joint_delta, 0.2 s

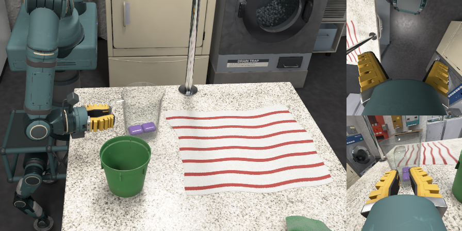R joints 81 41 -16 113 77 97 5, 220 -544 101, 97 24 -9, 25 -97 0, 18. L joints -46 14 -4 95 -14 85 45, 393 -19 460, 0 0 -100, 0 100 0, 87. Torso joints 179. Camera 239 -1486 848, 14 77 -62, 99 -13 6

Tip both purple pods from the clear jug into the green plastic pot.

R499481499509497505510488 L500500500500500500500501
